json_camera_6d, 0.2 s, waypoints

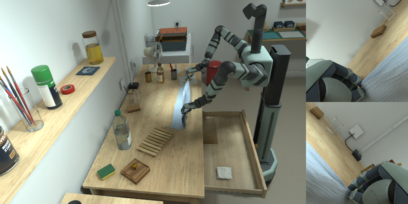R 324 -219 2045, -23 78 58, -96 -29 1, 0, tips 12 39 102, 18 48 106, 2 47 105, -10 42 102. L 231 82 1602, -22 78 58, 96 29 -2, 0, tips 13 -41 101, 18 -51 105, 3 -48 105, -10 -44 102. Base. Camera 1858, -10 -83 -54
{"right": {"position": [0.324, -0.219, 2.045], "rotation": [-0.172, 0.557, -0.813, -0.958, -0.286, 0.006], "gripper": 0.000, "thumb": [0.012, 0.039, 0.102], "index": [0.018, 0.048, 0.106], "middle": [0.002, 0.047, 0.105], "ring": [-0.010, 0.042, 0.102]}, "left": {"position": [0.231, 0.082, 1.602], "rotation": [0.185, -0.552, 0.813, 0.958, 0.285, -0.025], "gripper": 0.000, "thumb": [0.013, -0.041, 0.101], "index": [0.018, -0.051, 0.105], "middle": [0.003, -0.048, 0.105], "ring": [-0.010, -0.044, 0.102]}, "base": [0.000, 0.000, 0.000]}

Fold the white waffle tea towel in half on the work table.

{"right": {"position": [0.342, -0.202, 2.051], "rotation": [-0.173, 0.556, -0.813, -0.951, -0.311, -0.010], "gripper": 0.000, "thumb": [0.018, 0.068, 0.083], "index": [0.016, 0.025, 0.094], "middle": [0.004, 0.036, 0.099], "ring": [-0.010, 0.042, 0.102]}, "left": {"position": [0.248, 0.098, 1.610], "rotation": [0.184, -0.551, 0.814, 0.951, 0.308, -0.007], "gripper": 0.000, "thumb": [0.018, -0.067, 0.083], "index": [0.016, -0.028, 0.094], "middle": [0.004, -0.038, 0.099], "ring": [-0.010, -0.044, 0.102]}, "base": [0.000, 0.000, 0.000]}
